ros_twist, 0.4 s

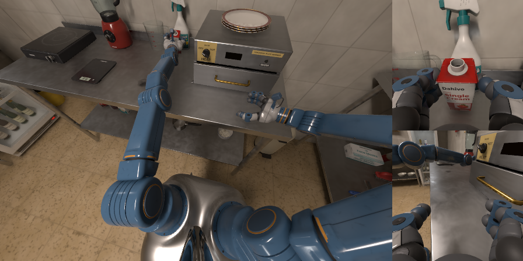R 457 -98 88, 33 92 -21, 94 -34 0, 85, tips 0 -55 116, 15 53 117, -15 53 117. L 872 356 112, 98 20 2, 20 -98 -2, 48, tips 0 37 116, 16 -34 117, -15 -34 117. Camera 47 17 494, 51 13 -85, 25 -97 0

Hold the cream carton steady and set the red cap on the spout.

right_twist: {linear: {x: 0.000, y: 0.000, z: 0.000}, angular: {x: 0.00, y: 0.00, z: 0.00}}
right_gripper: {position: 0.086}
right_thumb: {thumb_x: 0.000, thumb_y: 0.000, thumb_z: 0.000}
right_index: {index_x: 0.000, index_y: 0.000, index_z: 0.000}
right_middle: {middle_x: 0.000, middle_y: 0.000, middle_z: 0.000}
left_twist: {linear: {x: -0.001, y: -0.001, z: 0.012}, angular: {x: -0.01, y: 0.05, z: 0.00}}
left_gripper: {position: 0.033}
left_thumb: {thumb_x: 0.000, thumb_y: 0.000, thumb_z: 0.000}
left_index: {index_x: 0.000, index_y: 0.000, index_z: 0.000}
left_middle: {middle_x: 0.000, middle_y: 0.000, middle_z: 0.000}
